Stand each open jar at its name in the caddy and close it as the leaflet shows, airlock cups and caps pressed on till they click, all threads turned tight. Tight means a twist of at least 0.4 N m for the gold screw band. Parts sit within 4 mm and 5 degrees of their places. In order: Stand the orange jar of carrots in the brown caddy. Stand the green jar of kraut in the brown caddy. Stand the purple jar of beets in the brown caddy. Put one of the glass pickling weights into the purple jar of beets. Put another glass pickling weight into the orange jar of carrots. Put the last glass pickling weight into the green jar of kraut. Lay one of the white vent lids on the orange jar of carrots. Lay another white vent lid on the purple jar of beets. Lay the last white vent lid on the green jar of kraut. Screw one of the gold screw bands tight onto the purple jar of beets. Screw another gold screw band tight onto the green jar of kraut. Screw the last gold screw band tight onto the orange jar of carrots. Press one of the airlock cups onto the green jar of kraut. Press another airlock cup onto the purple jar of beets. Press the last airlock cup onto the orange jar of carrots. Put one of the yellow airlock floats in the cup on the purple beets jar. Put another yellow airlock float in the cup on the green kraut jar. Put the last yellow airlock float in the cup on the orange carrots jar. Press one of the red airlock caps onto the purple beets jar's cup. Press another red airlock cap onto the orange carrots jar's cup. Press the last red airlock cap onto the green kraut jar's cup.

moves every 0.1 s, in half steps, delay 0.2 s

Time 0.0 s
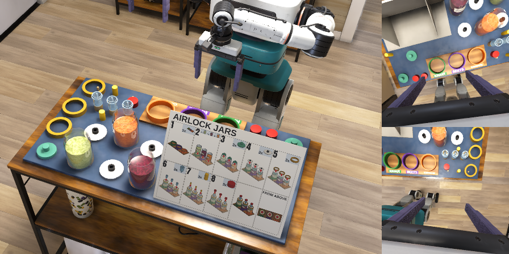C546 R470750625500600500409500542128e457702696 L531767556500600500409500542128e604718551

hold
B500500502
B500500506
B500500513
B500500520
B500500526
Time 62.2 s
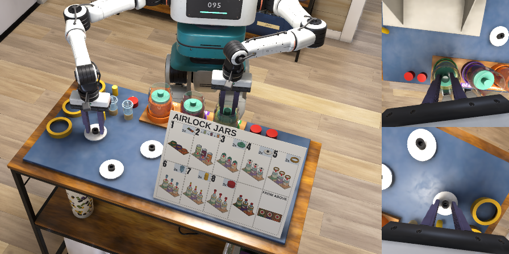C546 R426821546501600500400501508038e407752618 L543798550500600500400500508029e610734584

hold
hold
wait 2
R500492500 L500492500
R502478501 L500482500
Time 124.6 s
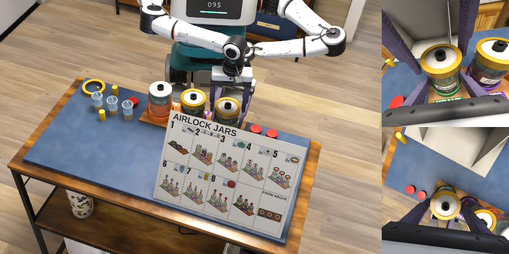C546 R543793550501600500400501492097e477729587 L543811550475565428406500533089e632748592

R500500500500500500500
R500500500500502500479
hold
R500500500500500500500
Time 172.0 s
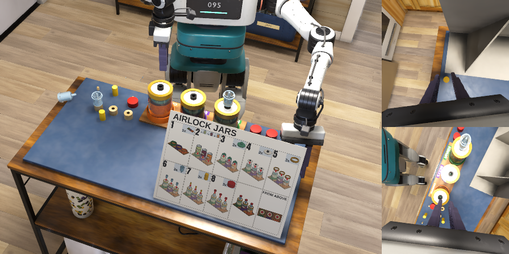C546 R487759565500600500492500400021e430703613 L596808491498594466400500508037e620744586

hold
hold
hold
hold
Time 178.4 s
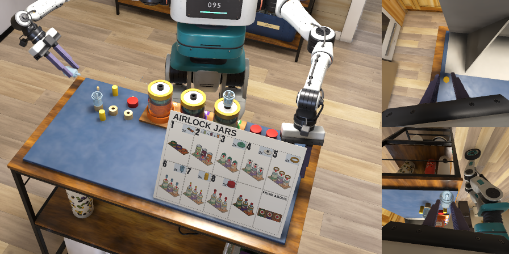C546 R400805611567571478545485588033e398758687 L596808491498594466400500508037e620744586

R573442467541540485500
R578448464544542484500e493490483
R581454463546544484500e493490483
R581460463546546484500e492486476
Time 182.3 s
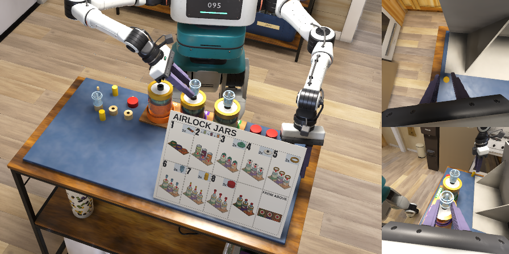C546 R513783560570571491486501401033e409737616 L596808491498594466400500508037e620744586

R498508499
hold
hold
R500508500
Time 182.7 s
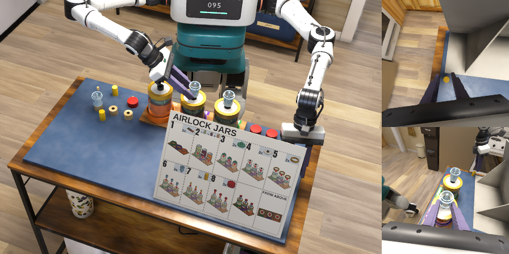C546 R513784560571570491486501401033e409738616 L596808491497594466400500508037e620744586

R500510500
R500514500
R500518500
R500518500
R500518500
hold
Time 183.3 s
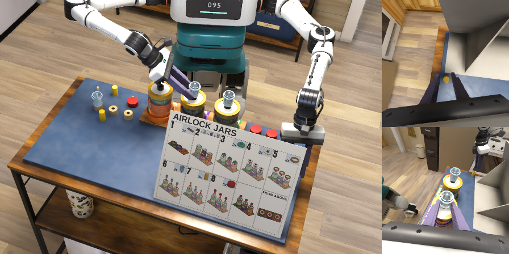C546 R513785560571569490486500401033e409738617 L596808492498594466400500508037e620744586

hold
R500514500
R500510500
R499506502
R499500502
R499500502501500503500
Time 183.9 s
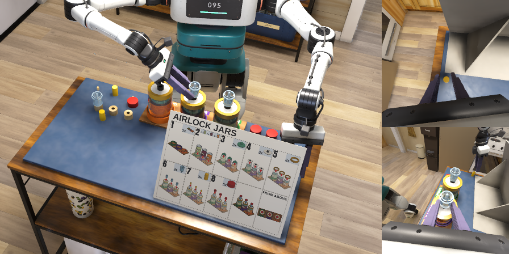C546 R513784560571570491486501401033e409738617 L596808492498594466400500508037e620744586

R500498500
hold
hold
hold
hold
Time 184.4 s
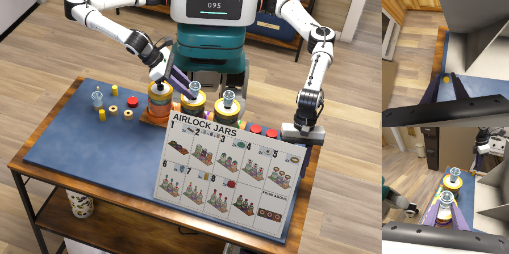C546 R512784560570571491486501401033e409737616 L596808491497594466400500508037e620744586

R497498501
hold
hold
R497496501
R497494501
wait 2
R498500499
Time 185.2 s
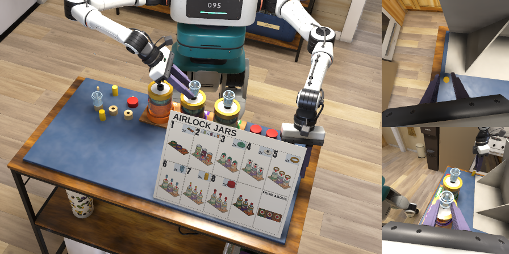C546 R512783560570571491486501401033e409737616 L596808491497594466400500508037e620744586

hold
hold
R498502499
R498506499500500500520
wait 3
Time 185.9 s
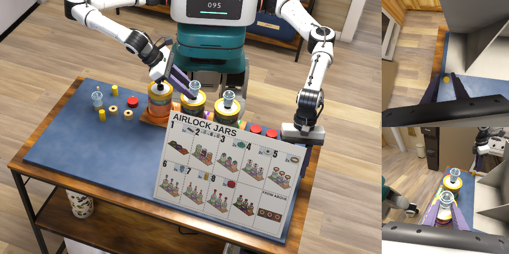C546 R512784560571570491486501401033e409738616 L596808491497594466400500508037e620744586

hold
hold
hold
R502498501501500504500
R502494501502500513500
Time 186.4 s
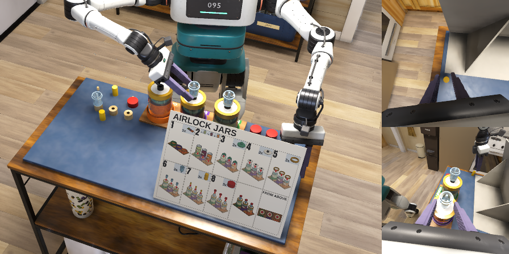C546 R512784560570570491486501401053e409738617 L596808491498594466400500508037e620744586

R502486501503500527500
R504478499506500538500
R504474499506502544500
R503476499505502546500
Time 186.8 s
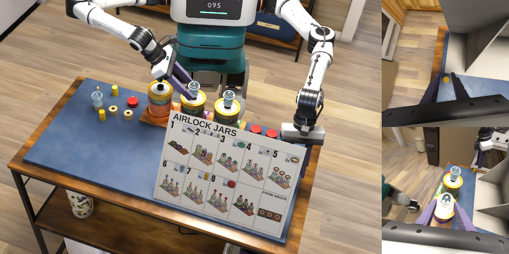C546 R512782560560580492486501401053e416729611 L596808491498594466400500508037e620744586

R503476499507500545500
R504476499506500542500e587434469
R504480501504500536500
R502486501503500527500
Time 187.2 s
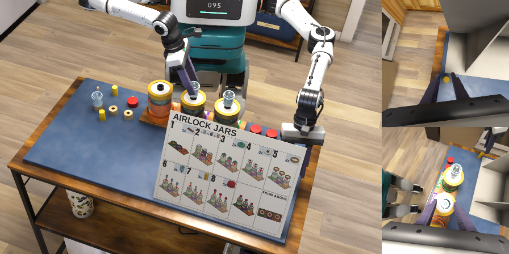C546 R513776560529596496485501401053e433714603 L596808491498594466400500508037e620744586

R500492500501500515500
hold
hold
R500500500500498500500
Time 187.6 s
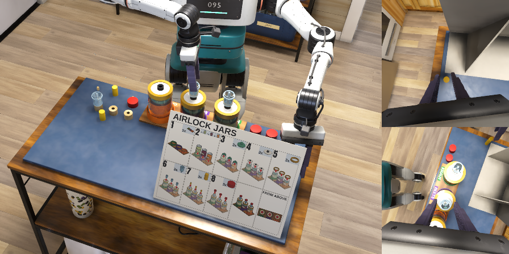C546 R514774560512599498485500401053e441709601 L596808491498594466400500508037e620744586

hold
hold
hold
hold
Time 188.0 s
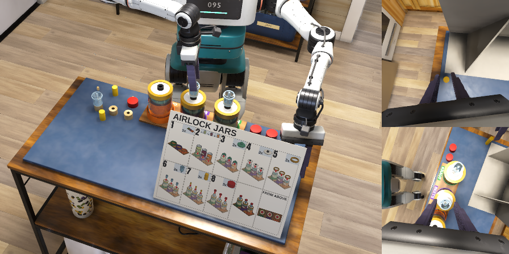C546 R514773560512599498486500401053e442709601 L596808491498594466400500508037e620744586

hold
R500502500
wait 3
R501502498
R501506498500500500467
hold
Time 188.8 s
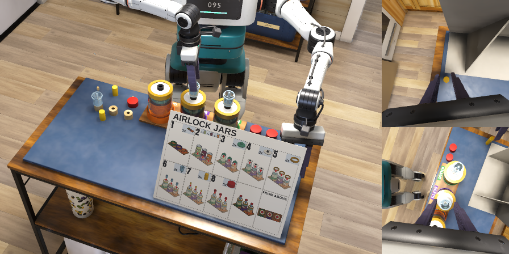C546 R514774560512599498486500401053e442710601 L596808491498594466400500508037e620744586

hold
hold
hold
hold
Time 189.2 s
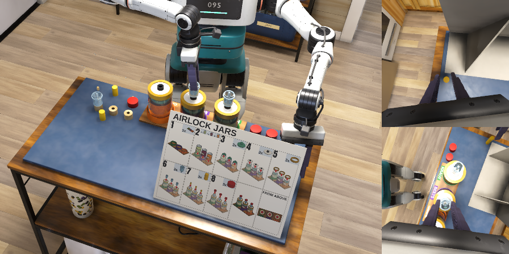C546 R514774560512599498486500401033e442710601 L596808491498594466400500508037e620744586

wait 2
R500492500
R500484500
R502474501
R500470500
R500478500
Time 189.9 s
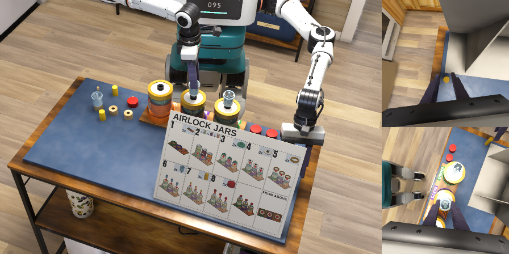C546 R514771560512599498486500401033e442709601 L596808491498594466400500508037e620744586

R500490500
hold
hold
hold
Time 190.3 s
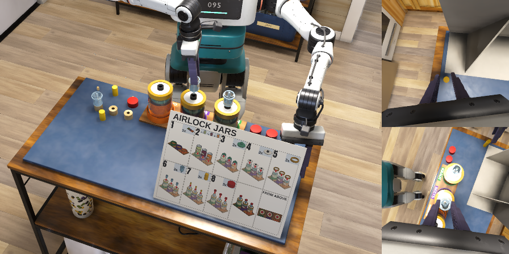C546 R514768560512599498486500401033e443708602 L596808491498594466400500508037e620744586

R499506502
R499510502
R500514500
R500518500
R500520500
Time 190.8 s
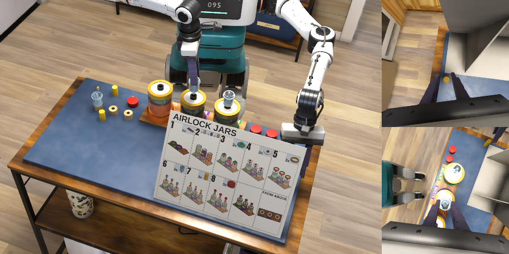C546 R514769560512599498486500401033e442708602 L596808491498594466400500508037e620744586

R500518500
R499518502
R500518500
R502518501
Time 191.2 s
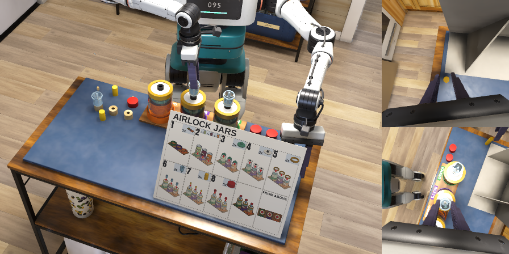C546 R514774560512599498486499401033e442710601 L596808491498594466400500508037e620744586

R500520500
R500524500
hold
R499524502504500501500
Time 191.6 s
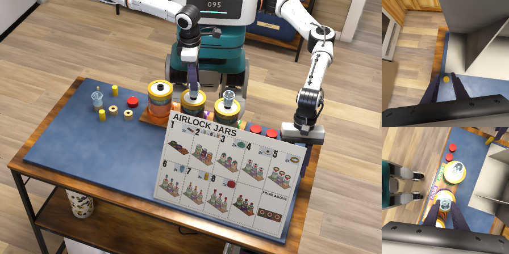C546 R514775560513599497486499401033e441710601 L596808492498594466400500508037e620744586

hold
R500518500
R500514500
R499506502
R499498502
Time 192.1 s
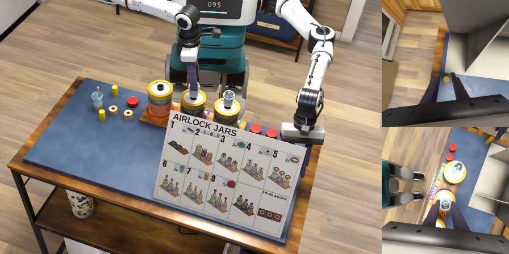C546 R514775560512599497486499401033e441710601 L596808492498594466400500508037e620744586

R500496500
R502494501
hold
hold
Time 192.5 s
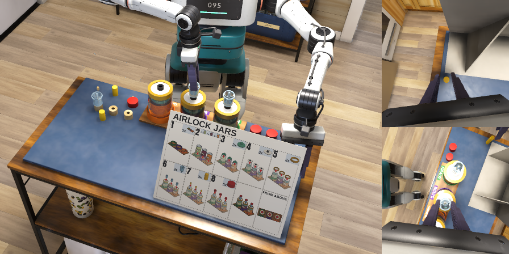C546 R514775560512599498486500401033e442710601 L596808491498594466400500508037e620744586

R499498502
R499500502501500498512
R499502502
hold
R500502500502500501500
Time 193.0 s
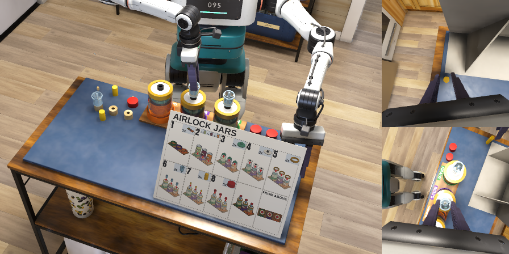C546 R514775560512599498486499401033e441710601 L596808491498594466400500508037e620744586

R500498500
R500490500
R500478500
R490468503
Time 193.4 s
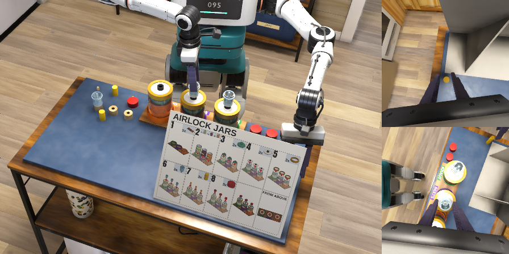C546 R514775560512599498486500401045e442710601 L596808491498594466400500508037e620744586

R477464505499500502504
R447478511
R419498518501498503500
R402512520502498505500
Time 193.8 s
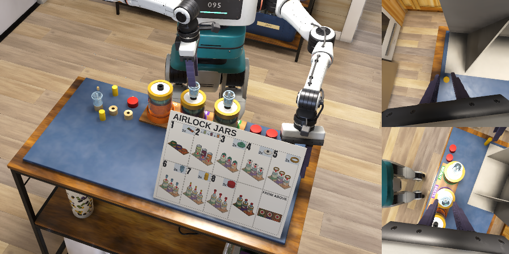C546 R510768561512599498486500401048e438708604 L596808491497594466400500508037e620744586

R396518523502498505500
R396524523501498504500
R398528524501498504500e435524551
R399528522501498504500
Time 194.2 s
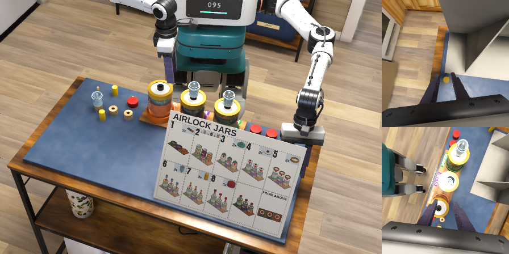C546 R488771565509600499487500401049e421713613 L596808491497594466400500508037e620744586

R399530522502498507500
R399534522502498507500
R402534520501498504500
R401536522501498504500
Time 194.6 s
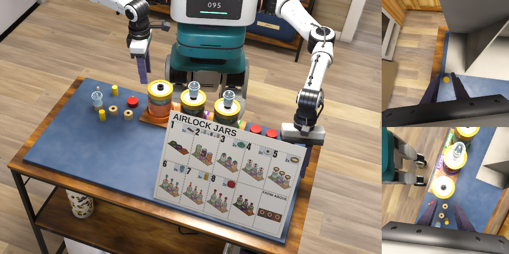C546 R466777570506600499489500401049e408721625 L596808491497594466400500508037e620744586

R401538522502498505500
R403540521502498507500
R406544520500498506500e475534553
R413546518501498504500
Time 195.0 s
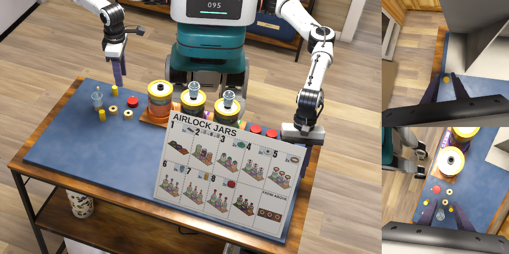C546 R444785575503600500491500400049e399731638 L596808491497594466400500508037e620744586

R427546515501498504500
R454542509
R480532503
R493518502
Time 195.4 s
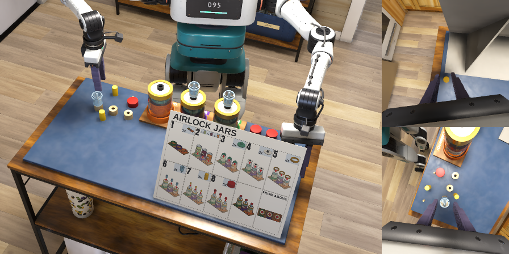C546 R426796578501600500492500400049e395737647 L596808491497594466400500508037e620744586

R497508501
R500504500
hold
hold
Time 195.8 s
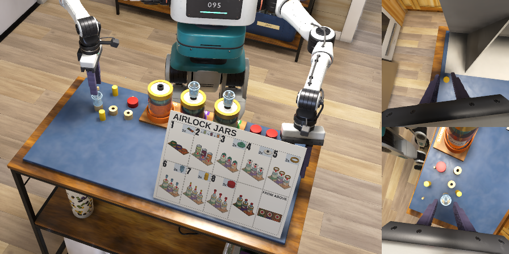C546 R424799579500600500492500400049e395738647 L596808491498594466400500508037e620744586

hold
R501504498
R501510498
R501522498
R501532498
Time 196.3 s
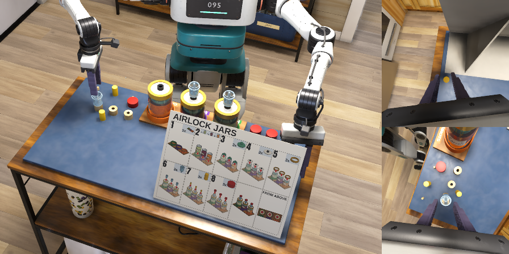C546 R425800578500600500492500400049e395739647 L596808491498594466400500508037e620744586

R501528498
R500520500
R500510500
R500504500
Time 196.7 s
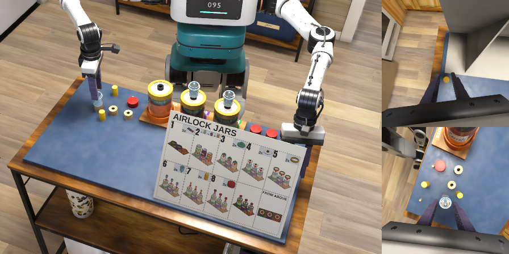C546 R425806578500600500492500400049e395740647 L596808491498594466400500508037e620744586

hold
R500500500500500500471
hold
hold
hold
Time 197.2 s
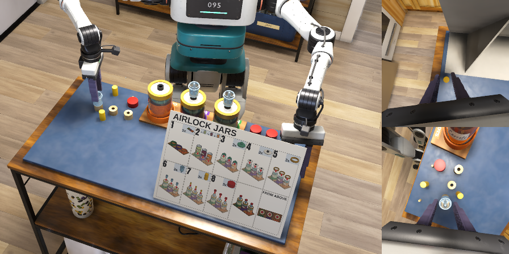C546 R425807578500600500492500400049e395740647 L596808491498594466400500508037e620744586

hold
hold
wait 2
R500492500
R500480500
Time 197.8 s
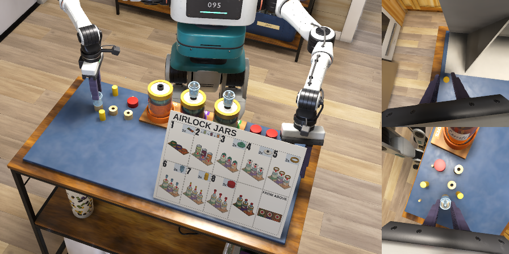C546 R425807578500600500492500400033e395740647 L596808491498594466400500508037e620744586

R503458499
R509438499
R534428495
R558424493e515458465
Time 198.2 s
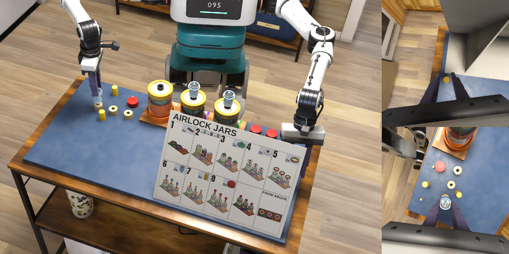C546 R425800578500600500492500400033e395739647 L596808491498594466400500508037e620744586

R574426490e522446457
R582430489
R586434490
R587438488
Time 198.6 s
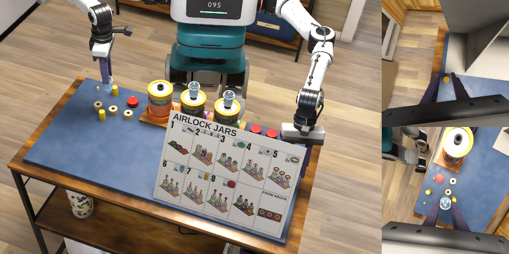C546 R441782576499600500492500400033e400728637 L596808491498594466400500508037e620744586

R589440487
R591444488
R596450487
R596456487e560450456
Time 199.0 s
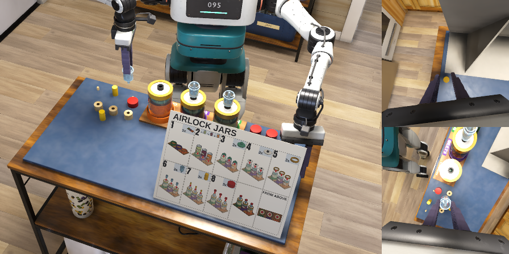C546 R458770574499600500492500400033e407719629 L596808491498594466400500508037e620744586

R591472488e559458459
R582492489e551474463
R551514493e528492474
R520526497e506504489
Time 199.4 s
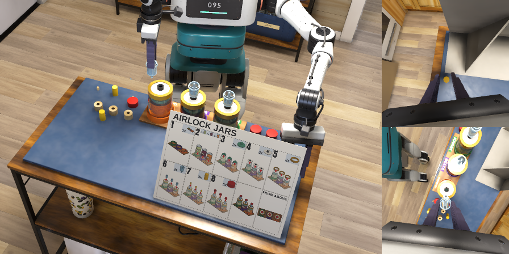C546 R481762571499600500492500400033e423707616 L596808491498594466400500508037e620744586

R504522499
R500512500
hold
hold
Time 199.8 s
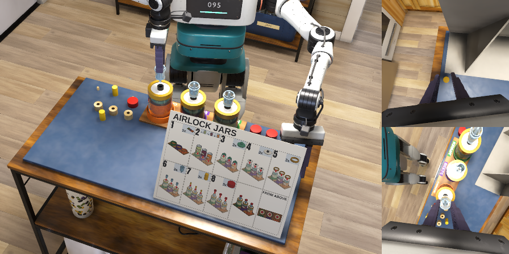C546 R484766571500600500492500400033e424708614 L596808491498594466400500508037e620744586

hold
R500508500
R500516500
R500522500
R500522500
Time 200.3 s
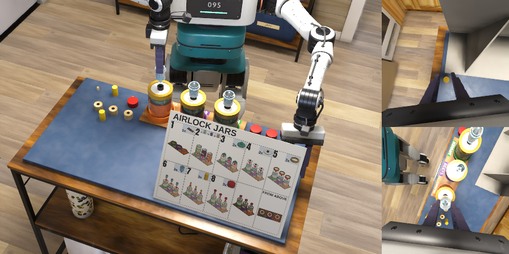C546 R484767571500600500492500400033e423709614 L596808491498594466400500508037e620744586

R500522500
R500520500
R500518500
R500520500
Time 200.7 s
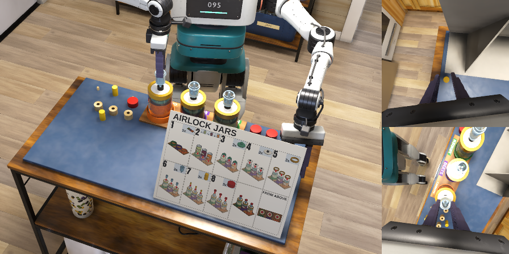C546 R484772571500600500492500400033e422711614 L596808491498594466400500508037e620744586

R500520500
R498522499
R498524499
R498526499
